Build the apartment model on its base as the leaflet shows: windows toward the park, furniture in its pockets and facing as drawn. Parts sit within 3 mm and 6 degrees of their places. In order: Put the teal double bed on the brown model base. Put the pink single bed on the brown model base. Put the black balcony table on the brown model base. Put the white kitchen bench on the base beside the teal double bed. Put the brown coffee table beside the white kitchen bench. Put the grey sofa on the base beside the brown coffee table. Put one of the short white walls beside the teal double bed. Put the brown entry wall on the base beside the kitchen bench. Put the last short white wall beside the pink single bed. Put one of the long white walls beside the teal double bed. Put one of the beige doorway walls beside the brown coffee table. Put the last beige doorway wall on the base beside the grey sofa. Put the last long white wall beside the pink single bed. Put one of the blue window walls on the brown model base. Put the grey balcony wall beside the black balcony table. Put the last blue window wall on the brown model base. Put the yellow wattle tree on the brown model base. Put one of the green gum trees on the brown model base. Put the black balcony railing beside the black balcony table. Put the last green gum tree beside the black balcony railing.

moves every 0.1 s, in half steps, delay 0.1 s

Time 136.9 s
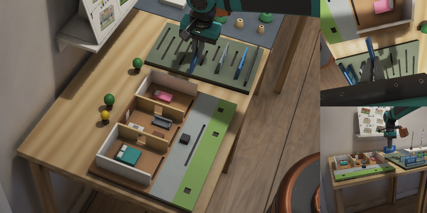C548 R543737505502600506407500537005

R482494379501502498500
R485496395501502498500
R487502413
R492510438
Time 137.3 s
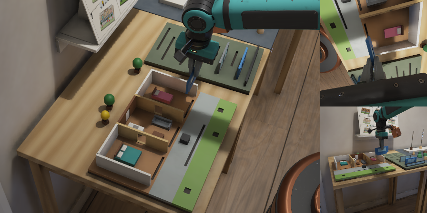C548 R540736484503600508408500538005

R495514459500500500500
R498512477
hold
hold
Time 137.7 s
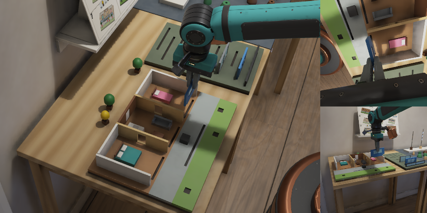C548 R539739478503600508408500538005

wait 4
R502498501
hold
hold
hold
R501506498
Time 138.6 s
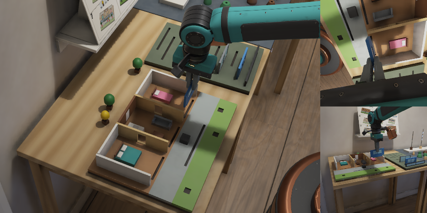C548 R539739479503600508408500538005

R501514498
R503520500
R503518500
R501512496
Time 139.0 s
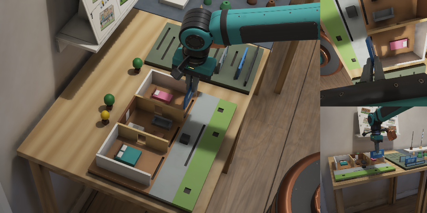C548 R539742479503600508408500538005

R500510494
R500510494
R500514497496500502500
R502520501490500505500
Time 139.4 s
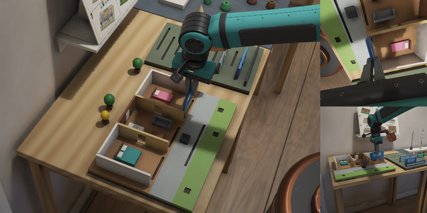C548 R538744478503600507408500538005

R505526504486500507500
R505534504488502505500
R504536501
R502532501
